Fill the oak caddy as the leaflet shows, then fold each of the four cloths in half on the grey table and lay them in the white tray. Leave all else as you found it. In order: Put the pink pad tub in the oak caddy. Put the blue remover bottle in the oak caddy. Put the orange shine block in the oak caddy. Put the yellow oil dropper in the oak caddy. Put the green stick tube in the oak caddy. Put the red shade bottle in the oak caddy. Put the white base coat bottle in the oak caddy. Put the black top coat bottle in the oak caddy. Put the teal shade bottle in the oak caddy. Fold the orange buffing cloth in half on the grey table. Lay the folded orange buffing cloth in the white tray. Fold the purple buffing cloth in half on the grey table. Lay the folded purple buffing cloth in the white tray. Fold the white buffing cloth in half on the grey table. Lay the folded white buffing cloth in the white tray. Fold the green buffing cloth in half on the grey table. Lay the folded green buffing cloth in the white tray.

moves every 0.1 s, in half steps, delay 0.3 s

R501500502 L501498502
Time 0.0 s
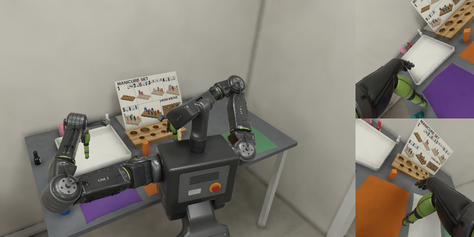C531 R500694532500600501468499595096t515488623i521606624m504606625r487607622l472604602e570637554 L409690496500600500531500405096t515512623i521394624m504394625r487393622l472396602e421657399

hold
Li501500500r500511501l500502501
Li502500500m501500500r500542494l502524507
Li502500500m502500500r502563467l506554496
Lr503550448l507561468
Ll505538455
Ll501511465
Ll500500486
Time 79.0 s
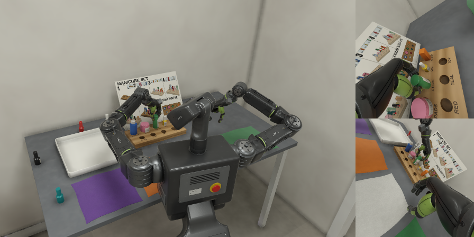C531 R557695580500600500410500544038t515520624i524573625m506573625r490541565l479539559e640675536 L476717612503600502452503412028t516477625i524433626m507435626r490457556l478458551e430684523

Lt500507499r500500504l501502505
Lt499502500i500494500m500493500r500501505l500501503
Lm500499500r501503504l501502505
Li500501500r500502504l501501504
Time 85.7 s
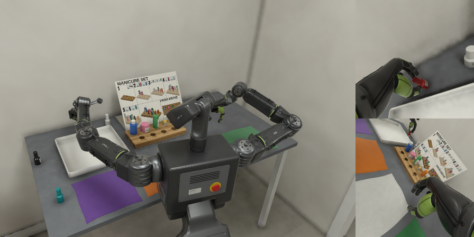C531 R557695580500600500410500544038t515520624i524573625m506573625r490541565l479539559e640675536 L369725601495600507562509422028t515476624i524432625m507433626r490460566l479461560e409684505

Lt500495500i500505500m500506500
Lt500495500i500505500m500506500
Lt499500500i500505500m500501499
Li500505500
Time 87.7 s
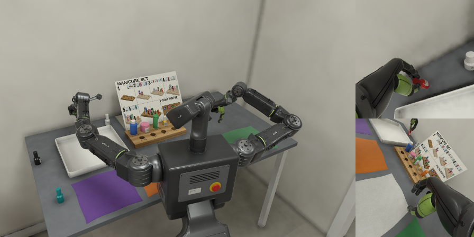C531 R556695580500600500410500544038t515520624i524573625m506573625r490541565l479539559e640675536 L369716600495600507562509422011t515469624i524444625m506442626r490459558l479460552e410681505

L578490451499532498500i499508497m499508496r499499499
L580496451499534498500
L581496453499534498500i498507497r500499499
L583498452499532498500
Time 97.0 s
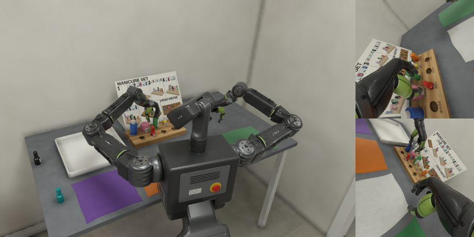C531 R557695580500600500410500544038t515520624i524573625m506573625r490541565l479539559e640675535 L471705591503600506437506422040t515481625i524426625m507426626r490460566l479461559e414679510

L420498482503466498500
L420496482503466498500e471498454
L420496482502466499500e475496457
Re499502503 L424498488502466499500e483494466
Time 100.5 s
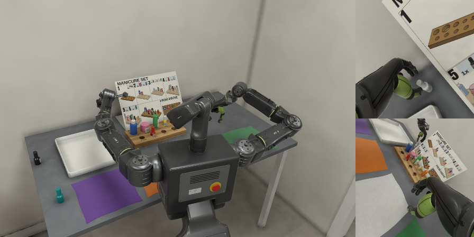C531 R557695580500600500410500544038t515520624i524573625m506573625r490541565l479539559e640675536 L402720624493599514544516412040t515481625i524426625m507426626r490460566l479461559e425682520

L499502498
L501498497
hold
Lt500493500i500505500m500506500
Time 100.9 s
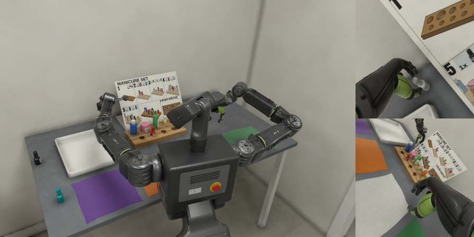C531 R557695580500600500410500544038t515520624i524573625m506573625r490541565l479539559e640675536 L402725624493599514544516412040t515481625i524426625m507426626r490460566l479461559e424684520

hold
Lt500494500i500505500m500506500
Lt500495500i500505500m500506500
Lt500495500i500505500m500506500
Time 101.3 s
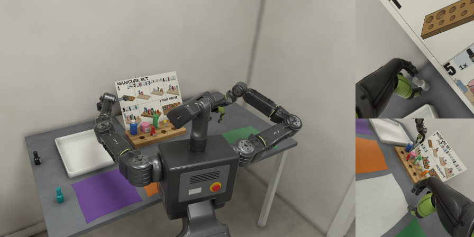C531 R557695580500600500410500544038t515520624i524573625m506573625r490541565l479539559e640675536 L402725624493599514544516412038t515480625i524427625m507427626r490460566l479461559e424684519

Lt500495500i500505500m500506500
Lt500495500i500506500m500506500
Lt500495500i500506500m500506500
Lt499500500i500506500m500502499
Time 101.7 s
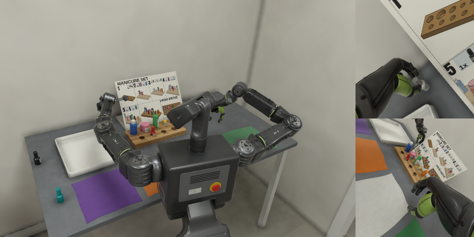C531 R557695580500600500410500544038t515520624i524573625m506573625r490541565l479539559e640675536 L402725624493599514544516412022t515472625i524434625m507435626r490460566l479461559e424684519

Li500506500
Lt500500499i500506500
Li499507499
Lt501492498i499502499m499503499
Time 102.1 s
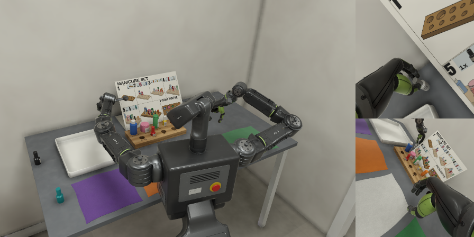C531 R557695580500600500410500544038t515520624i524573625m506573625r490541565l479539559e640675536 L402724624493599514544516412014t515469625i524441626m507439627r490460566l479461559e424684520

Lt501486497i498503498m499505498r500500497l500499498
Lt501487497i499502498l501500497
Lt501488497i499505498m500505498r500500497l501500497
Li499506498m500506498r500500497l501499498
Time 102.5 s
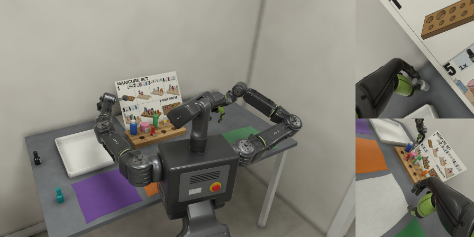C531 R557695580500600500410500544038t515520624i524573625m506573625r490541565l479539559e640675536 L402725624493599514544516412013t515470625i524445626m507440625r490460566l479461559e424684520

Lr500500497l501500498
Lr500500497l500500498
L499494498
L500476496r500499497l500500498
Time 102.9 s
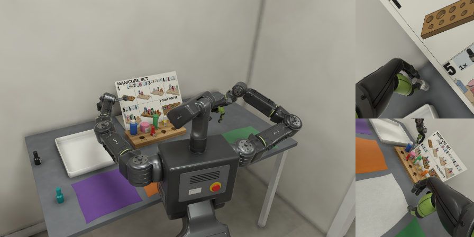C531 R557695580500600500410500544038t515520624i524573625m506573625r490541565l479539559e640675536 L402725624493599514544516412011t515468624i524444625m506440626r490460562l479460556e424684520

L501452495
L503428489502502499500
L507416480t500489497r499499498l500499499e483458487
L510436457500504500500
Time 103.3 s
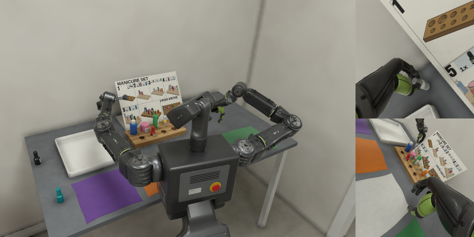C531 R557695580500600500410500544038t515520624i524573625m506573625r490541565l479539559e640675536 L402722624493599514544516412011t515468625i524444625m506440626r490459558l479461553e424684519

L515462434500506500500
L519484417499508498500t501487496m500507497r500498499l500499499
L524492410499508498500t501486496i498506498m500508497
L527498406499510498500t501485495i498507497m500508496l500499499e441502418
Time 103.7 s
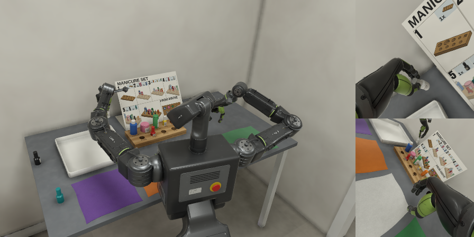C531 R557695580500600500410500544038t515520624i524573625m506573625r490541565l479539559e640675536 L404708618493599515542517411011t515468625i524444625m506440626r490458557l478460552e419677515

L527498406499510498500m499508496
L530496409497510499500
L540498412497512499500
L555500427497514499500
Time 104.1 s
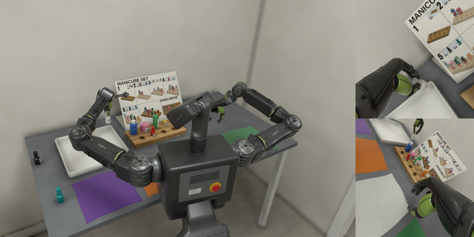C531 R557695580500600500410500544038t515520624i524573625m506573625r490541565l479539559e640675536 L409706599494599516536517408010t515468624i523444625m507440625r490457556l478458551e404678498

L572500445497514499500
L584500458497516499500
L590500464499516498500
L590500469499516498500e506490510
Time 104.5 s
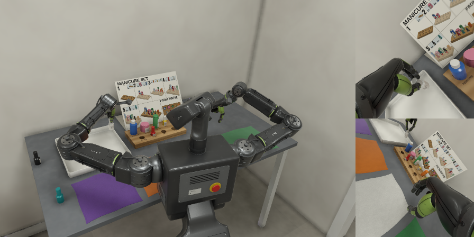C531 R556695579500600500410500544038t515520624i524573625m506573625r490541565l479539559e640675536 L417706583495599516529517406010t515468624i523444625m506441625r490457556l478458551e397679484

Re498498501 L592500475497514499500
L590502492497512499500
L588504516
L576516532499504498500
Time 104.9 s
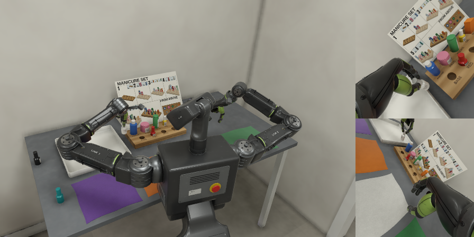C531 R557695580500600500410500544038t515520624i524573625m506573625r490541565l479539559e640676536 L438706575497599515517516403010t515468624i523444625m506441625r490457556l478458551e397678483

L560522537
L537528527500500500500
L513528515
L501520506
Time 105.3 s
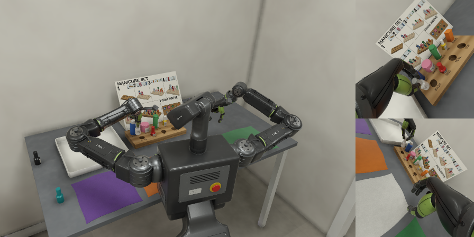C531 R557695580500600500410500544038t515520624i524573625m506573625r490541565l479539559e640675536 L456709579498599514512514402010t515468624i523444625m506441625r490457556l478458551e403677495

hold
Lt500485496i499506498
hold
hold
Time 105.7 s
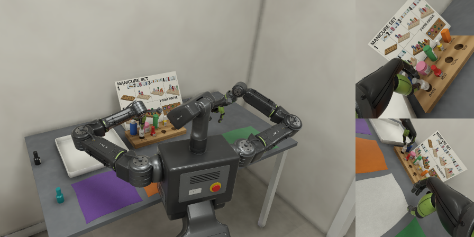C531 R557695580500600500410500544038t515520624i524573625m506573625r490541565l479539559e640675536 L459714582498599514513514402010t515468624i523444625m506441625r490457556l478458551e406679500

hold
hold
L498498497
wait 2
L499500498498500501500
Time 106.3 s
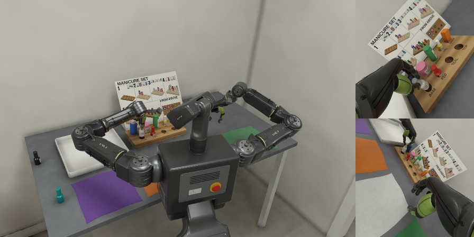C531 R557695580500600500410500544038t515520624i524573625m506573625r490541565l479539559e640675536 L459714582498599514513514402010t514467625i524445625m506440625r490457556l478458551e406679500

L502502499
L502504499496500500500
L502504499494500501500
L502504499496500500500
L502502499496500500500
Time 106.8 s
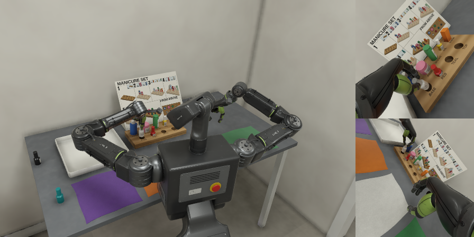C531 R557695580500600500410500544038t515520624i524573625m506573625r490541565l479539559e640675536 L459714582498599513512514402010t514467625i524445625m506440625r490457556l478458551e406679500

L501502497
hold
hold
hold
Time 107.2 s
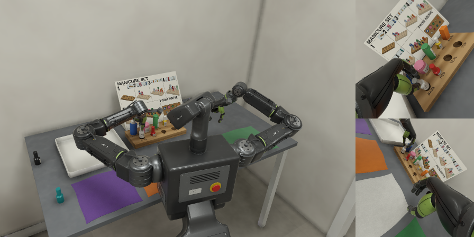C531 R557695580500600500410500544038t515520624i524573625m506573625r490541565l479539559e640675536 L460716582497600509512509401010t514467625i524445625m506440625r490457556l478458551e407679502

hold
L499498498
L499500498
L499502498
L499504498
L499506498
L501506497
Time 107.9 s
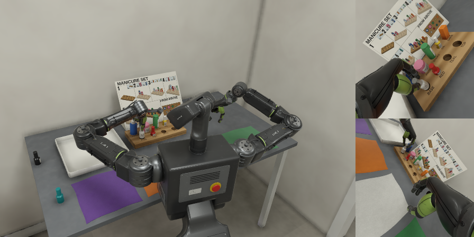C531 R557695580500600500410500544038t515520624i524573625m506573625r490541565l479539559e640675536 L460716582497600509512509401010t514467625i524445625m506440625r490457556l478458551e407679502

L501504497
L499502498
hold
hold
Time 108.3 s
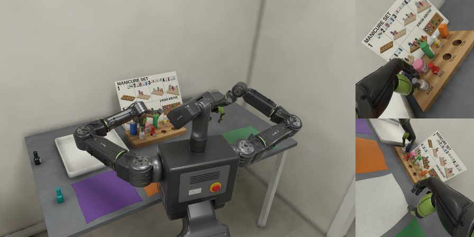C531 R557695580500600500410500544038t515520624i524573625m506573625r490541565l479539559e640675536 L460718582497600509512509401010t514467625i524445625m506440625r490457556l478458551e407680502

hold
L499502498
L499506498
L500510496t500486495m500509496
L500508496
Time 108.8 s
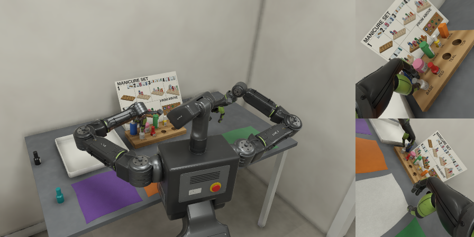C531 R557695580500600500410500544038t515520624i524573625m506573625r490541565l479539559e640675536 L460718582497600509512509401010t514467625i524445625m506440625r490457556l478458551e407681502

L499508498
L499506498
L499504498
L499502498
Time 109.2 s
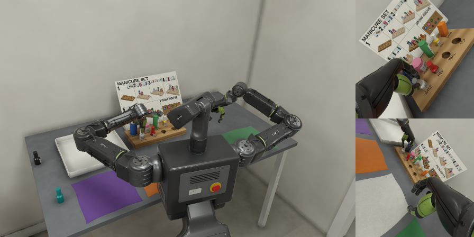C531 R557695580500600500410500544038t515520624i524573625m506573625r490541565l479539559e640675536 L460721582497600509512509401010t514468624i524445625m506440625r490457556l478458551e407682502

hold
hold
hold
Lt500493498i499503499m500505498
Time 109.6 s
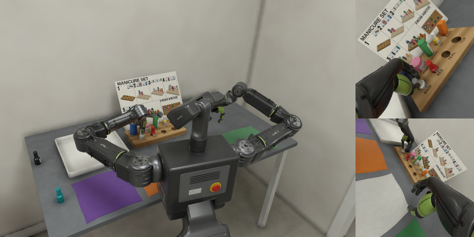C531 R557695580500600500410500544038t515520624i524573625m506573625r490541565l479539559e640675536 L460722582497600509512509401010t514468624i524445625m506440625r490457556l478458551e407682502

Lt500500501i500501500m500501500
Lt500502500i500498500m500498500
Lt500503500i500495500m500495500
Lt501507499i500488500m500491500r500501502l500501501
Lt501506499i500489500m500493500r500504504l501503503
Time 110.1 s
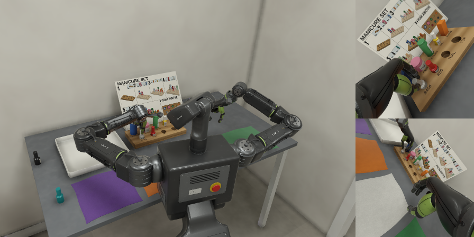C531 R557695580500600500410500544038t515520624i524573625m506573625r490541565l479539559e640675536 L460722582497600509512509401013t514470625i524445625m506440625r490457556l478458551e407683502

Lt501502500i500493500m500497500r500501505l500501504
Lr500501503l501501503
Lr500499504l500499504
Ll501501504
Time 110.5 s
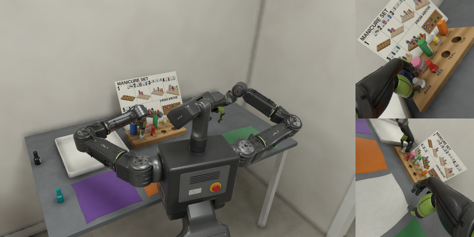C531 R557695580500600500410500544038t515520624i524573625m506573625r490541565l479539559e640675536 L460722582497600509512509401028t515476624i524433625m506432625r490459559l478460553e407683502

Lr500499503l501501504
Lr500500502
Ll500500501
L501486497t500506500i500494500m500494500r500501501
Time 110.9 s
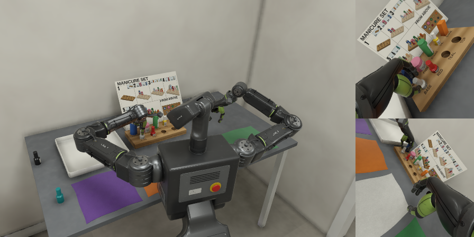C531 R557695580500600500410500544038t515520624i524573625m506573625r490541565l479539559e640675536 L460722582497600509512509401028t515475625i524432625m506432625r490459563l478461558e407683502

L500466496r500501501
L497442495i500495500m500495500
L495422491
L477424483500496500500
L451448471499492498500e479472464
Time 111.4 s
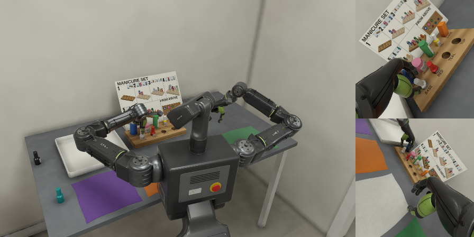C531 R557695580500600500410500544038t515520624i524573625m506573625r490541565l479539559e640675536 L460719582497600509512509401036t515479625i524428625m506428625r490459565l478461559e407681502

L429474460499488498500
L417490456499486498500
L414496455499488498500
L417498456499488498500
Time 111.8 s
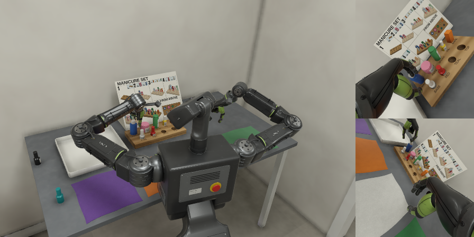C531 R557695580500600500410500544038t515520624i524573625m506573625r490541565l479539559e640675536 L455705579497600509515509402039t515480625i524426625m506426625r490460566l478461559e405675498

L418496455500486500500
L418496455500486500500
L418498455499488498500e483504434
L418498457499488498500e485500430
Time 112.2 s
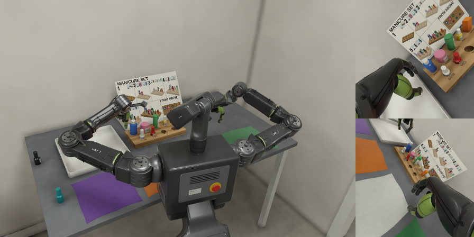C531 R557695580500600500410500544038t515520624i524573625m506573625r490541565l479539559e640675536 L437704570498600508525508404039t515480625i524426625m506426625r490460566l478461559e397676484

L418498457499486498500
L418498457498486501500
L417498460498488501500
L414502464500488500500
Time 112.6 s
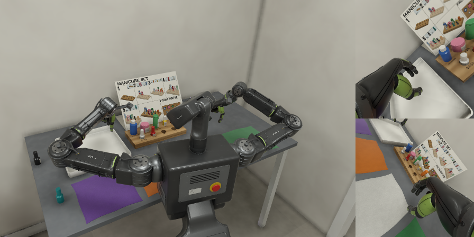C531 R557695580500600500410500544038t515520624i524573625m506573625r490541565l479539559e640675536 L419704561498600508534508406039t515480625i524426625m506426625r490460566l478461559e393677468

L413504465500488500500
L414504467500488500500
L415502466500488500500
L415502466500488500500
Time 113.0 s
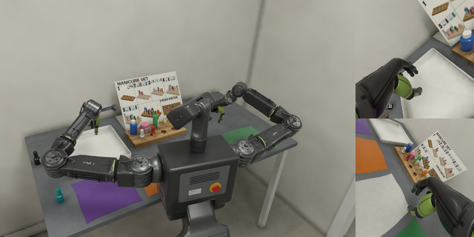C531 R557695579500600500410500544038t515520624i524573625m506573625r490541565l479539559e640675536 L401704552497600507543507410039t515480625i524426625m506426625r490460566l478461559e392679456

L414502467498488501500
L414504467498488501500
L415504466500488500500
L415502466500488500500
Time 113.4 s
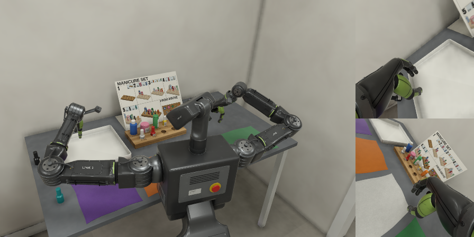C531 R556695579500600500410500544038t515520624i524573625m506573625r490541565l479539559e640675536 L382705545497600506551507414039t515480625i524426625m506426625r490460566l478461559e392681448

L415502466500488500500
L416502467500488500500
L416504467500486500500
L415504468498488501500e500494507
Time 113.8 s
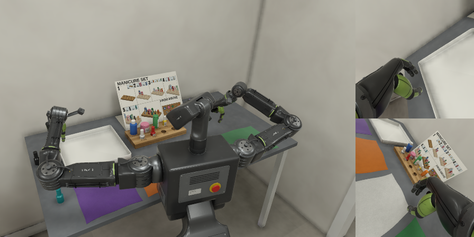C531 R556695579500600500410500544038t515520624i524573625m506573625r490541565l479539559e640675536 L363706538497600505558506419039t515480625i524426625m506426625r490460566l478461559e393681444

L424512472498490501500e501496509
L440526477501492502500e500500504
L460536484501494502500e501504497
L481534490
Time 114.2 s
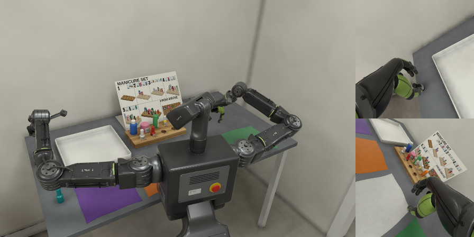C531 R556695579500600500410500544038t515520624i524573625m506573625r490541565l479539559e640675536 L344707531497600504566505425039t515480625i524426625m506426625r490460566l478461559e393681445

L495524496
hold
L503498501
hold
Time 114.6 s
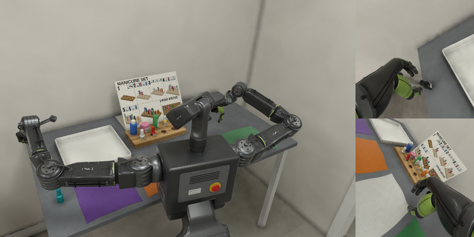C531 R556695579500600500410500544038t515520624i524573625m506573625r490541565l479539559e640675536 L334714527497600504569505428039t515480625i524426625m506426625r490460566l478461559e393682445

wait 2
L503498501
L504498502
L505498501
hold
L502496499
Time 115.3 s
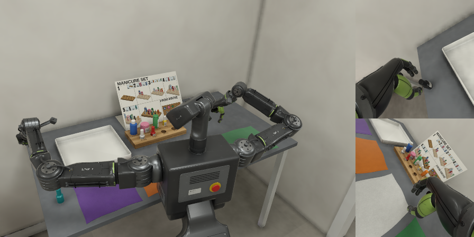C531 R556695579500600500410500544038t515520624i524573625m506573625r490541565l479539559e640675536 L334716527496600504569506428039t515480625i524426625m506426625r490460566l478461559e393682444

hold
L501498502
L499508503
L497518502498500501500
L497522502
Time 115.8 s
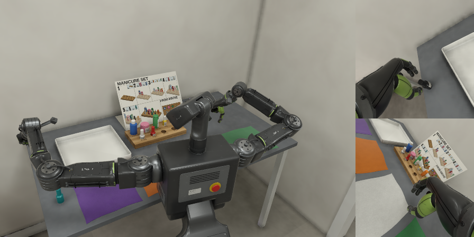C531 R556695579500600500410500544038t515520624i524573625m506573625r490541565l479539559e640675536 L335716528496600504569506428039t515480625i524426625m506426625r490460566l478461559e393682444

L499524503
L503524501
L502522499
L502512499
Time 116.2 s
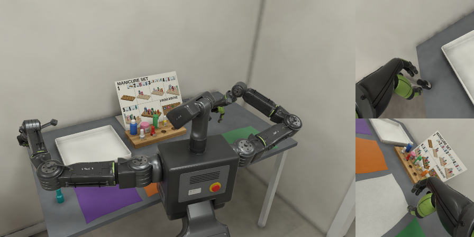C531 R556695579500600500410500544038t515520624i524573625m506573625r490541565l479539559e640675536 L334719528496600504569505428039t515480625i524426625m506426625r490460566l478461559e393682445

L502504499
hold
hold
Lt500493500i500504500m500505500
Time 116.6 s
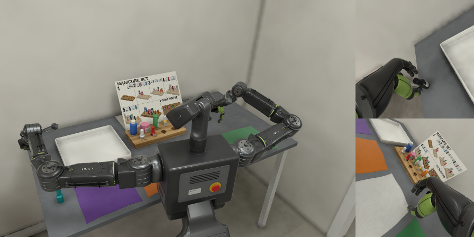C531 R556695579500600500410500544038t515520624i524573625m506573625r490541565l479539559e640675536 L334724528496600504569505428039t515480625i524426625m506426625r490460566l478461559e393683445

Li500505500
Lt500493500m500505500
Lt500495500i500505500m500505500
Lt500495500i500505500m500505500
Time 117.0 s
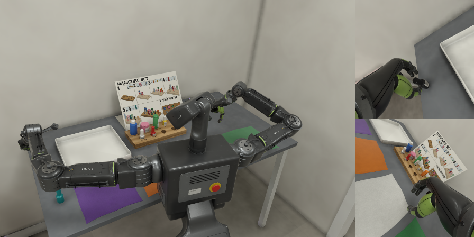C531 R556695579500600500410500544038t515520624i524573625m506573625r490541565l479539559e640675536 L334724528496600504569505428034t515477625i524428625m506428625r490460566l478461559e393683444

Lt500495500i500505500m500505500
Lt500495500i500505500m500505500
Lt500495500i500505500m500505500
Lt500495500i500505500m500505500
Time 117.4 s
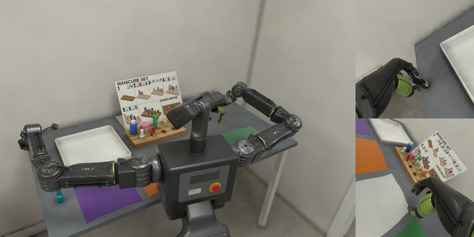C531 R556695579500600500410500544038t515520624i524573625m506573625r490541565l479539559e640675536 L334724528496600504569505428021t515470625i524434625m506435625r490460566l478461559e393683444

Lt500500499i500505500m500500499
Lt500495498i499501499m500502499
Lt501488497i499503499m500504498r500500498l500499498
Lt501486496i499503498m500505498r500500497l501500497
